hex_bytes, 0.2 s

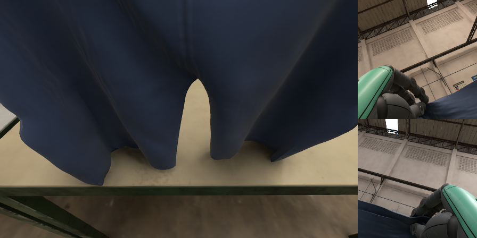R 176 -162 170, -52 25 81, 0 -96 29, 0, tips 14 45 123, 22 54 126, 4 55 126, -12 47 121, -27 49 110. L -166 -161 166, 34 28 90, -1 95 -30, 0, tips 17 -47 122, 26 -56 126, 4 -52 125, -12 -48 122, -27 -50 109. Base. Head 0 24. Camera 304, 0 69 72, 100 0 0

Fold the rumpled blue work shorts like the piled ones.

7A57C3895838801820FFF8008008008008008008008008008008008008008008007C783C89F7B68027E5FFF800800800800800800800800800800800800800800800800800800800800
